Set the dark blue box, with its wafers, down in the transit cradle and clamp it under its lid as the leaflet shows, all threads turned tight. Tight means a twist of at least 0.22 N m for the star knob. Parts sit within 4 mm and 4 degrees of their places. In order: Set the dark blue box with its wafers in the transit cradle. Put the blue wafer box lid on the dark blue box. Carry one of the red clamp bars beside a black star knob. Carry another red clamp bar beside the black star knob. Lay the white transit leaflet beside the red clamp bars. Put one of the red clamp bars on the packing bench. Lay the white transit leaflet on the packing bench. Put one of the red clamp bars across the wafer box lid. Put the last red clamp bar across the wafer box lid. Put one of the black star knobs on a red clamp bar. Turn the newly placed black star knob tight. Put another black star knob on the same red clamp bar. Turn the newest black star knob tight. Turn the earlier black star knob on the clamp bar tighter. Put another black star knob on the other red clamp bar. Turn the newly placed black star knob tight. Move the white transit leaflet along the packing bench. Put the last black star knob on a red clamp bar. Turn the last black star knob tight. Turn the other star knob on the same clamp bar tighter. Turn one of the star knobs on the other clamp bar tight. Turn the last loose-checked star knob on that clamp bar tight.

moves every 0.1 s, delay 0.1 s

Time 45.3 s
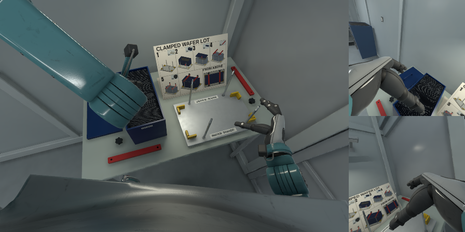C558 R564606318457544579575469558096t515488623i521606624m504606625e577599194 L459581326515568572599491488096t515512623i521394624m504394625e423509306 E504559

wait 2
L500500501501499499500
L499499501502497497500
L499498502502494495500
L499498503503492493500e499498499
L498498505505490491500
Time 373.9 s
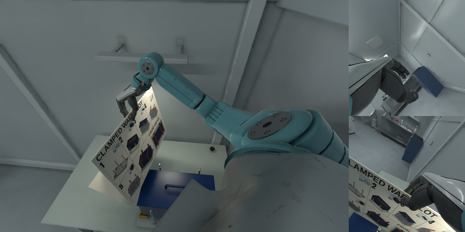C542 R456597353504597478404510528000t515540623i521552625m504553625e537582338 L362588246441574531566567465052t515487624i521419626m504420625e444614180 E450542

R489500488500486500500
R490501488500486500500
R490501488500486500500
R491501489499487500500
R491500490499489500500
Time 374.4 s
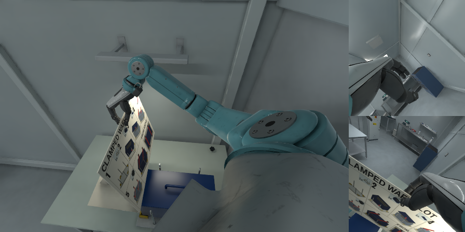C542 R451598346510597480401510500000t515540623i521552625m504553625e529581338 L362588246441574531566567465052t515487624i521419626m504420625e444614180 E450542

R493500491500491500500
R494499493500492500500
R495500494500493500500
R496500495500493500500
R497499497
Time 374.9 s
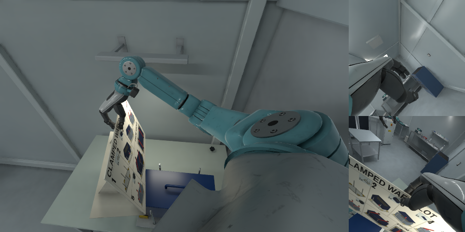C542 R448598343513597481402510485000t515540623i521552625m504553625e525581338 L362588246441574531566567465052t515487624i521419626m504420625e444614180 E450542

hold
hold
hold
B500503499
B501510497
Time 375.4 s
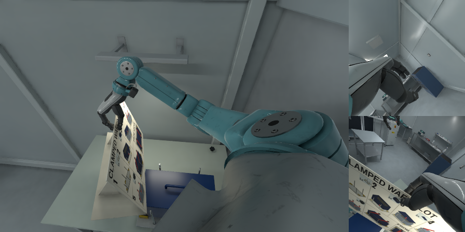C542 R447598342514597482402510481000t515540623i521552625m504553625e523580338 L362588246441574531566567465052t515487624i521419626m504420625e444614180 E450542

B501520494
R498499497 B502531491
B503541488
B504549485
B505556483
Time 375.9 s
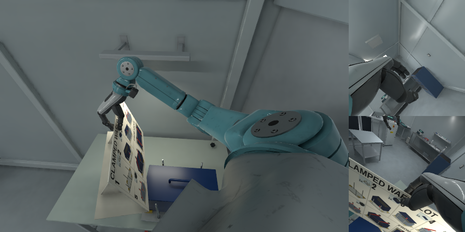C542 R447598342514597482402510481000t515540623i521552625m504553625e522581335 L362588246441574531566567465052t515487624i521419626m504420625e441614178 E450542

B506561482
B506564481
B505565481
B505565481
B506563481
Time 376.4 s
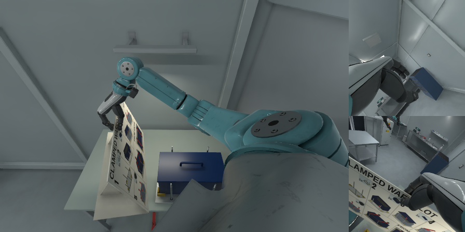C542 R447598342514597482402510482000t515540623i521552625m504553625e524581338 L362588246441574531566567465052t515487624i521419626m504420625e444614180 E450542

B506560482
B505555484
B504548486
B503539488
B502530490
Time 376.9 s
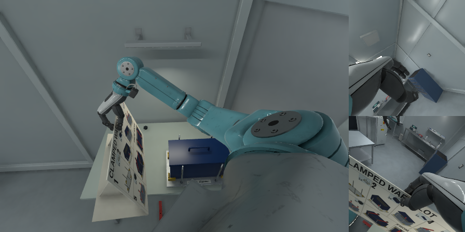C541 R447598342514597482402511482000t515540623i521552625m504553625e524581338 L362588246441574531566567465052t515487624i521419626m504420625e445614181 E450542

B501520494
B501510497
B500503496
B498501489
B495503480
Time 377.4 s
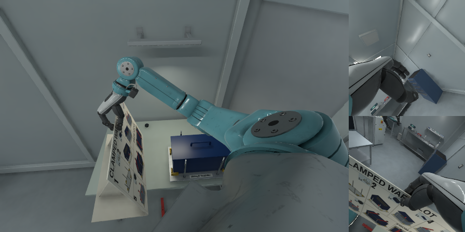C542 R447598342514597482402511482000t515540623i521552625m504553625e524581338 L362588246441574531566567465052t515487624i521419626m504420625e445614181 E450542

B494506469
B492508460
B491510452
B489511444
B488512437
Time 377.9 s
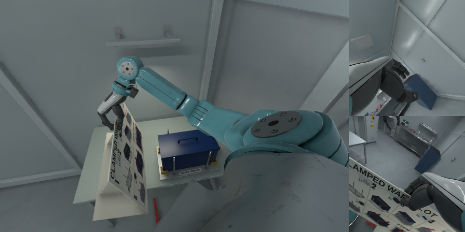C542 R447598342514597482402510482000t515540623i521552625m504553625e527581336 L362588246441574531566567465052t515487624i521419626m504420625e443614181 E450542

B487513431
B487515427
B486515424
B486515422
B485516421
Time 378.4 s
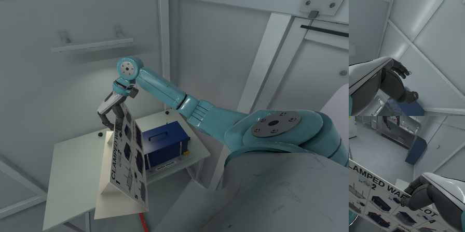C542 R447598342514597482402510482000t515540623i521552625m504553625e527581336 L362588246441574531566567465052t515487624i521419626m504420625e443614181 E450542

B485516421
B486515422
B487514425
B487514430
B488513436
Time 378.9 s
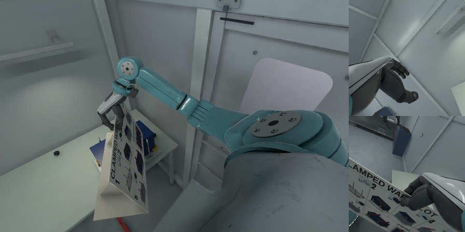C542 R447598342513597482402510482000t515540623i521552625m504553625e524581338 L362588246441574531566567466052t515487624i521419626m504420625e444614181 E450542

B489511442
B490509449
B492508457
Rt503525489i498483492 B494507465
B495505475
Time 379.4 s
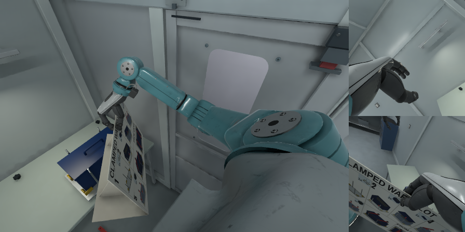C542 R447598342514597482402510482000t515540623i521552625m504553625e525581337 L362588246441574531566567465052t515487624i521419626m504420625e443614181 E450542

B497502485
hold
hold
hold
hold
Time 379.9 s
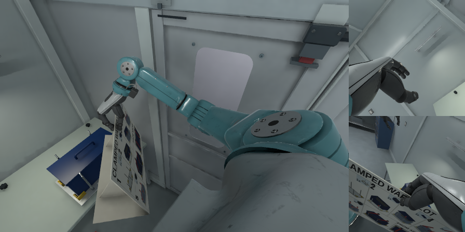C542 R447598342514597482402510482000t516540624i523551625m504553625e523581338 L362588246441574531566567465052t515487624i521419626m504420625e444614180 E450542

hold
hold
hold
hold
hold
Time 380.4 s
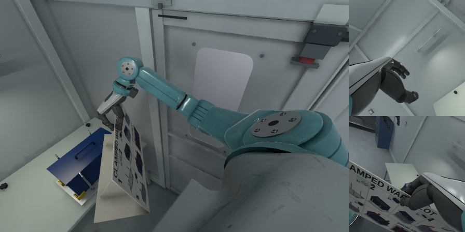C542 R447598342514597482402510481000t516540624i523551625m504553625e524581338 L362588246441574531566567465052t515487624i521419626m504420625e444614180 E450542

hold
R501505499500498500500 L502507498500501499500e498499488
R501512498500496500500 L503514496500502498500e497498477
R501515497500496500500 L504518495499503498500e500498477
R501514496500496500500 L504518495499503498500
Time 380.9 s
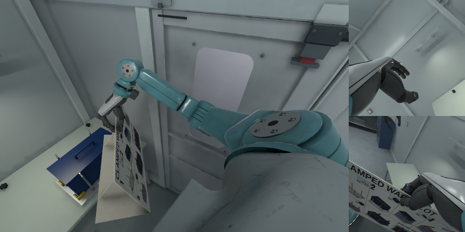C542 R447601341514597483403510478000t516540624i523551625m504553625e524582337 L362592245442575532566566464052t515487624i521419626m504420625e444613173 E450542

R501517496500495500500 L505521495500503497500
R501520497500494500500 L505523494500504496500
R502522496500493500500 L505527493499505496500
R502523495500493500500 L506529493499505496500
R501525495500493500500 L507530492499505496500
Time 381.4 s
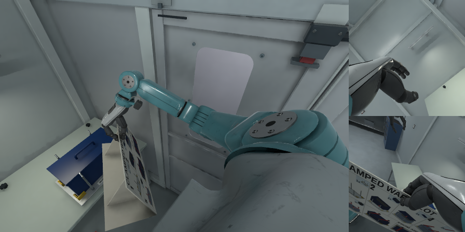C542 R448611340516597484405510469000t516540624i523551625m504553625e525585335 L365603243449578535567562459052t515487624i521419626m504420625e447613166 E450542

R502526496500492500500 L507531492499505496500
R502526496500492500500 L507531492499505496500
R502526495500492501500t503526488i496483491m500491495 L507531492500505496500
R502526494500492500500 L506531492500505496500
R502526495500492500500 L506531492499505495500
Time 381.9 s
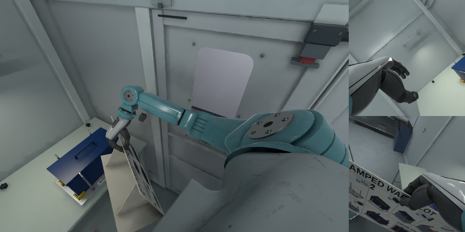C542 R449625337518597486411510456000t516540624i523551625m504553625e525588332 L369619239458582538567557452052t515487624i521419626m504420625e451610155 E450542

R501525496500492500500 L507531493499505495500
R501526495500492500500 L507531493499505496500
R502526495501492500500 L507531492499504496500
R502526495501493500500 L507531492499504495500
R502525495500493501500 L507530493499505496500
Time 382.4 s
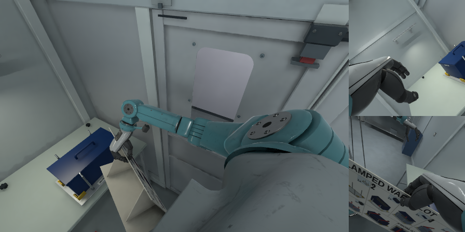C542 R450639335520597489418510443000t515540624i522551625m503552625e523591329 L373636235468586540567551446052t515487624i521419626m504420625e451606147 E450542

R501523496500493501500 L506529493499505496500
R501521497500493500500 L505526493499504496500
R501518496500494500500 L504523494500504497500
R501515497500495500500 L504520495500503497500
R502514497500496500500 L504517495499503497500
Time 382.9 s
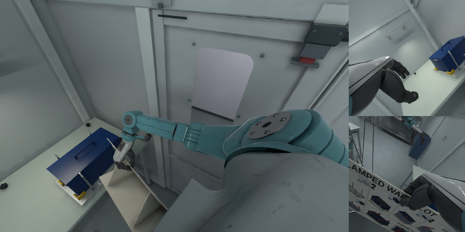C542 R451651333520598491426509434000t515540624i522551625m503552625e520593326 L376650232477588541566545440052t515487624i521419626m504420625e446602142 E450542

R501513497501496500500 L504516496499503498500
R501512498501496500500 L503515496500502498500
R500507499 L502509498
hold
L500500500
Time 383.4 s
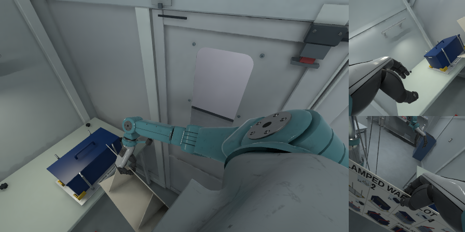C542 R451658332521598493430510429000t515540624i522551625m503552625e518594325 L378658230482589542565543437052t515487624i521419626m504420625e442600140 E450542

hold
E502501
E517507
E546517
E580529
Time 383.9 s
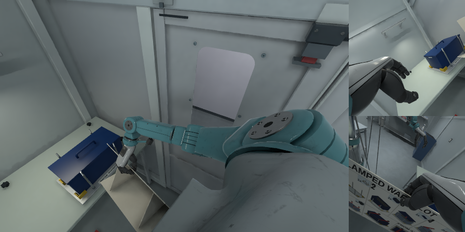C542 R455658334521598493428510432000t515540624i522551625m503552625e521594324 L378658235484589542563543435052t515487624i521419626m504420625e439600143 E452543

E610539
E627546
E628546
E613541
E584530
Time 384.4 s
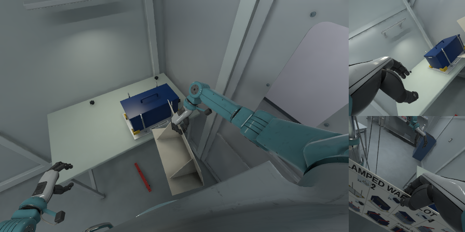C555 R524653344513598482402510485000t515540624i522551625m503552625e572589298 L404653306511589544515543411052t515487624i521419626m504420625e401595196 E487555

E549518
Ri497482491m502490495
hold
hold
Ri498483491m499493496
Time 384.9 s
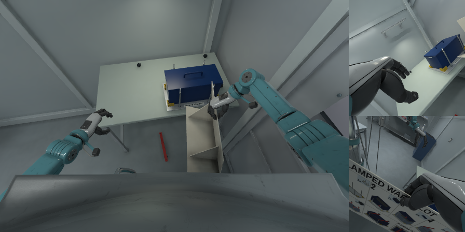C560 R549652337508598480401510508000t515540624i521551625m506552625e586587282 L424652327520589541494543410052t515487624i521419626m504420625e396593221 E500560

hold
hold
R499499497500497500500t504526488m500491496
R499499495500494500500
R499500492500492500500
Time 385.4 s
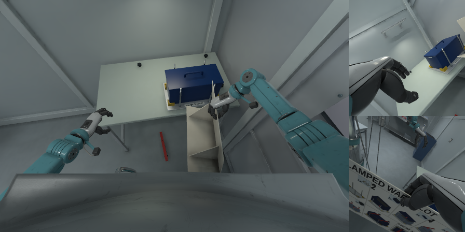C560 R549651336509598480401510505000t515540624i521551625m504553625e586588281 L424652327520589541494543410052t515487624i521419626m504420625e396593221 E500560

R498499491500490500500
R498499489499489500500
R497499489499487500500
R497499488500486500500
R497499487500486500500
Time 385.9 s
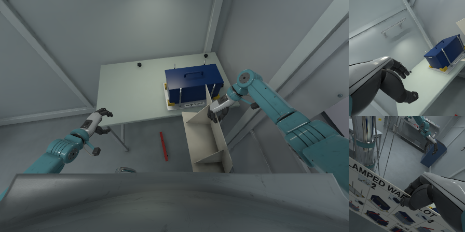C560 R548652331512598481401510487000t515540624i521551625m504552625e585588281 L424652327520589541494543410052t515487624i521419626m504420625e396593221 E500560

R498500487500487500500
R497500488500488500500
R498499490499489500500
R498499492499491500500
R498499493500493500500
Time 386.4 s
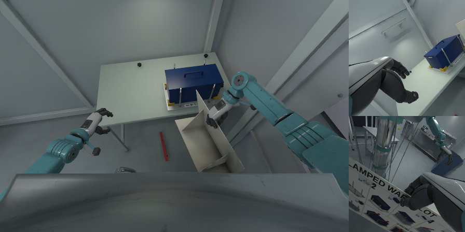C560 R547652325516598485407510465000t515540624i521551625m504552625e585588281 L424652327520589541494543410052t515487624i521419626m504420625e396593221 E500560

R498499494500494500500
R500499496
hold
hold
hold
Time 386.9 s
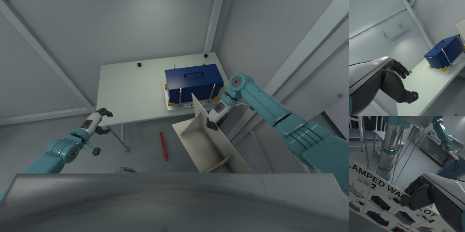C560 R546652323517598486410510457000t515540624i521551625m504552625e586588280 L424652327520589541494543410052t515487624i521419626m504420625e396593221 E500560

R500500500 L500501500
R500503500i499484492m500491494e500504500 L500504500e498502501
R499507500e500509500 L500508500500501500500e498507501
R499512500e500514500 L500513500e499512500
R500515501i502485494m502491495e500517500 L500516500e500516500
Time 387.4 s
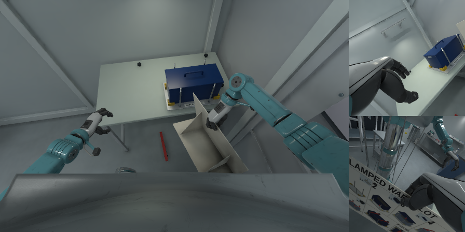C560 R546652323517597486410510457000t514540624i518552625m503552624e585589280 L424652327521589540493542410052t515487624i521419626m504420625e396593221 E500560

R500519500e500521500 L500520500e500519500
R500523500i500483492e499523500 L500524500e500522501
R500527500i494479488m499494497e498524500 L500527500e501523502
R500525500500499500500e499523500 L500525500e501522501
R500522500t502526487i494482490m499490495e500522500 L500522500e501522500
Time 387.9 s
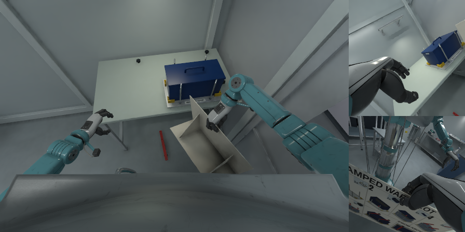C560 R546653322517598486410510457000t517540624i525550625m506554625e585589280 L424653326521589540493542410052t515487624i521419626m504420625e396593221 E500560

R500519500i498485492m501488493e501522500 L500521500e500521500
R500520500i499485493m501488493e501522499 L500521499e500521500
R500521500e501522499 L500522500e500521500
R500520500t507526488i502486494m500490495e502522500 L500521500e500521500
R500521500e502523500 L500521500e500521500
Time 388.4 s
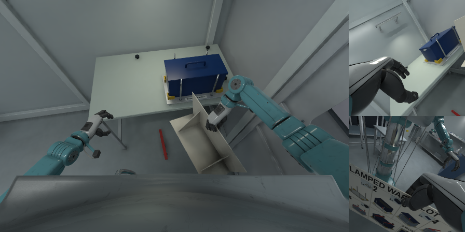C560 R546653321517598486411510456000t513540623i517552625m503552624e585591279 L424654325521589540493542410052t515487624i521419626m504420625e396595220 E500560

R500522500e501523500 L500522499e500521500
R499521500t504525488i502483492e501523500 L500522500e500521500
R499521500e501523500 L500522500e500521500
R500520500e502523500 L500521500e500521500
R500521500e502523500 L500522500e500521500
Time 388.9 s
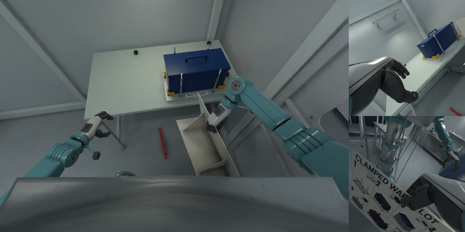C560 R546654320517597486411510456000t514540623i516553625m503551624e585590278 L424654324521589540493542410052t515487624i521419626m504420625e396593219 E500560

R500520500e502523500 L500521500e500521500
R500521500e502523500 L500522500e500521500
R500520500e503523500 L500521500e500521500
R500521500e503523500 L500521500499500500500e500521500
R500521500e502523500 L500521500e500521500
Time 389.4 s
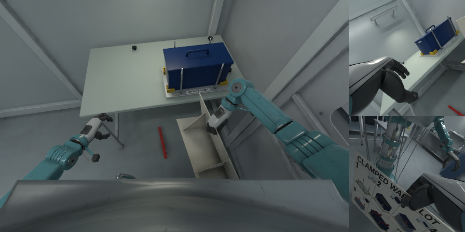C560 R546653318517597486411510456000t514541623i517553625m503551624e586591276 L424654322521589540493542410052t515487624i521419626m504420625e396593217 E500560

R500520500e502523500 L500521499e500521500
R500521500e502523501 L500522499e500521500
R500521500e503523501 L500523500e501521501
R500521500t503525488m502493496e503523501 L500522501e501521501
R500519500e503523501 L499520501e500520500
